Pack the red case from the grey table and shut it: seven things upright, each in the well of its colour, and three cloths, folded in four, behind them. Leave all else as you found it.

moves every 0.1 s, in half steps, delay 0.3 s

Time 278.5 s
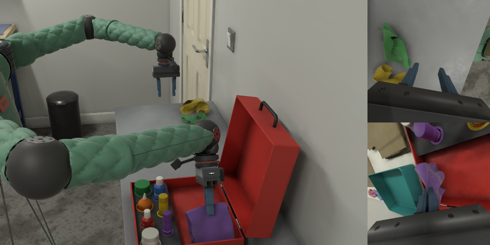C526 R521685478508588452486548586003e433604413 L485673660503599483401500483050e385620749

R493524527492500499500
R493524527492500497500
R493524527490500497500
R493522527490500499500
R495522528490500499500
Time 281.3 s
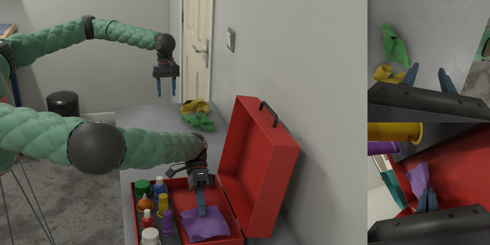C526 R517702498512568428489573567003e455607439 L485673660503599483401500483050e385620749

R497482510
R496478516500500500500
R495472522
R493468527
R491466527504500500500
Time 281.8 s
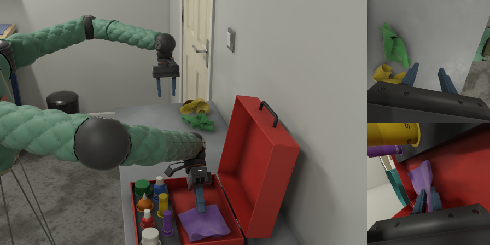C526 R517701500513564424489577563022e457607442 L485672660503599483401500483050e385620749

R491466521510500501507
R491464511520500502500
R489460505526500505506
R490458501532500506500
R490458501534500506505e473494460
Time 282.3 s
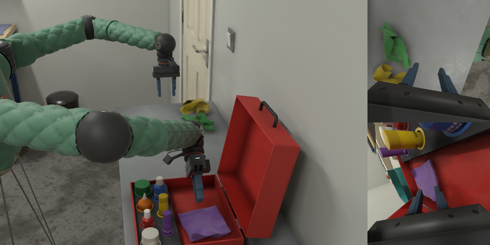C526 R516693506513567426489575566029e457604443 L485673660503598483401500483050e385620749

R490460501534500506500
R490460503534500506506
R490460503532500506500
R490462503530500506503
R490466501528500505500
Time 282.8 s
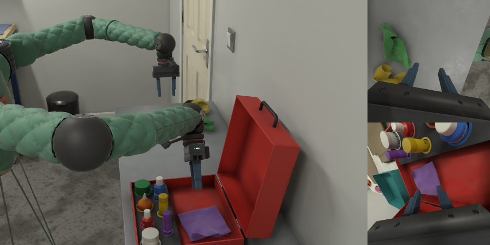C526 R513683508509585447485553583040e448601430 L485672660503599483401500483050e385620749

R492472501522500505500
R494480501516502502500
R496486501510502501500
R498492500504500500500
R498496500
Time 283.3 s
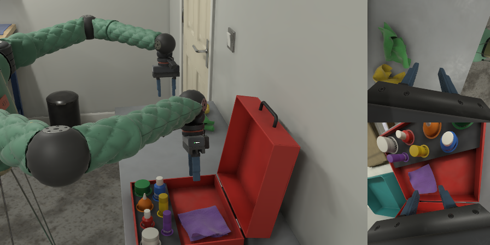C526 R511674508505595470483530594049e439602420 L485672660503599483401500483050e385620749

hold
hold
R497496506502498500500
R496496514502494500500 L498496502
R493494525504488502500 L498498504
R491492539505482505500e521494525 L497498508
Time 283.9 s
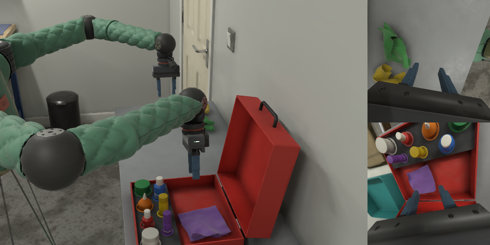C526 R511673508504597474484526595049e438603418 L485673660503599483401500483050e385620749

R489490555507476505500 L495498509
R486490567509470505500 L495496511
R485490575511466505500 L496496514
R484488579513464508500 L496496514
R484488579513466508500e533502540 L494498513
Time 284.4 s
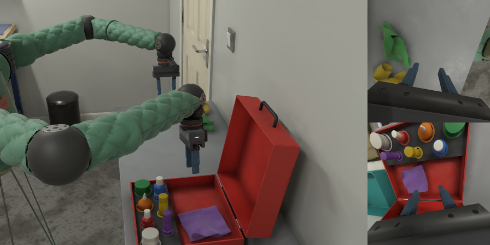C526 R510672517505598479471521593049e441602421 L485673661503599483401500483050e384620749

R484488581513464506500e533500542 L495498511
R485490575511464505500e535504547 L497498512
R483492571509464507500e535508547 L497496512500498500500
R486492567509464505500e533508546 L499496512
R488494563507462505500 L499498512500498500500
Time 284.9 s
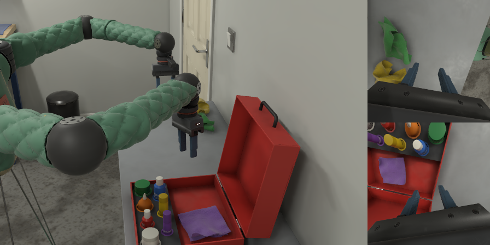C526 R506670537504600491442509581049e447601429 L484673665503599483401500483050e381620751

R491496555504462502500 L499498510500496500500
R492498549504462502500 L499498510500494498500
R493502543502462502500 L499498510502494498500
R495504538500462500500 L499498510502494500500
R496504536500462500500 L501498508502494500500
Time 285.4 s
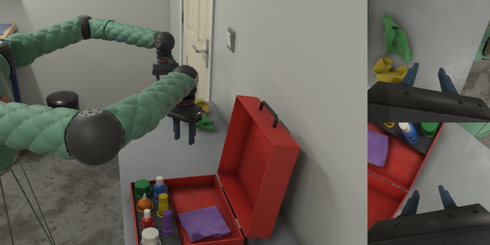C526 R504669555501600498418502557049e454602439 L484673668503598483402499481050e379621752

R496502536500462500500e523502543 L501500510500494500500
R496502536500462500500 L501498510500494500500
R495502538498460498500 L501498510502494500500
R496506536498460500500 L501498508502494500500
R498504536500462500500 L501498508502494500500
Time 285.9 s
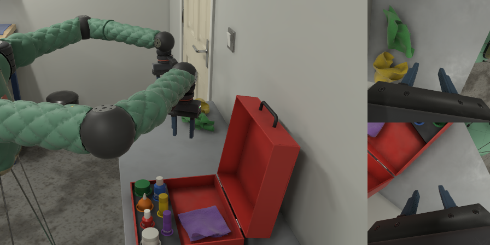C526 R503670566500600498403500525049e459603448 L484673671504599484403500476050e378621752

R498504536500462500500 L501498508500494500500
R496504536500462500500 L501498508500492500500
R496504536498462500500 L501500510502492500500
R496504536498462500500 L501498508502494500500
R496504536500462500500 L501498508502494500500
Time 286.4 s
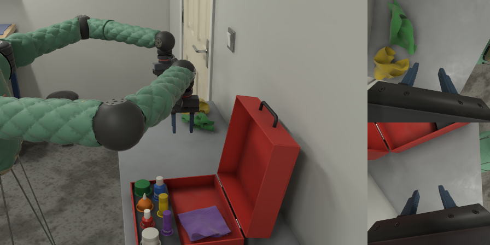C526 R502672576501600497401501490049e464604457 L485674674505599485404500470050e377621753

R496504536500462500500e515506540 L501498510500494500500
R496502536500462498500 L499498510500494500500
R495502538498462498500 L499498510502494500500
R498504536498462500500 L501500508502494500500
R500504536500460500503 L503500508500494500500
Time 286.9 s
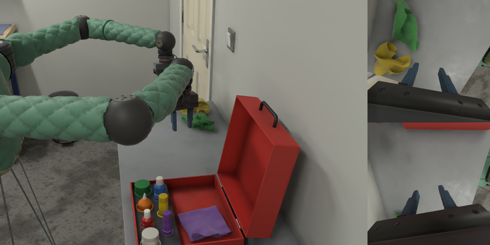C526 R502674586502600497410500456049e467605466 L486675677505599486407500464050e376621753

R500506534500460500500 L503500508500494500500
R500506534500462498500 L503498508502494500500
R502504534500462498500 L503498506502494500500
R504502533500462498500 L503500506500494500503
R506504533500462498500 L503500504
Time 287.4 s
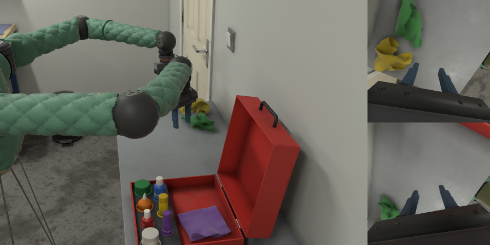C526 R502675596504600497431500427052e470606475 L487675680506599487409500459050e375621754

R508506533500462496500e509510539 L505500507500496498500
R508506531500462496500 L507500505500496498500
R506504531500462498503 L505500505500496500500
R508506531500462498500 L505500505500496500500
R508506533502462498500 L505500505502496500503
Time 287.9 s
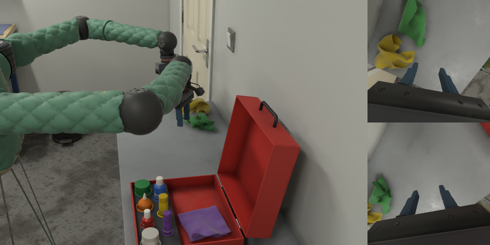C526 R503677606507600498461501408052e473607484 L488676683506599487411500455053e375622754

R506506533502462498500 L505500505500496500500
R508504531500462496500 L505500505500496500500
R508504533500462496500 L505502507500494500500
R506504533500462498500 L505502507e515500492
R508506533500462498503 L505502507500496500500
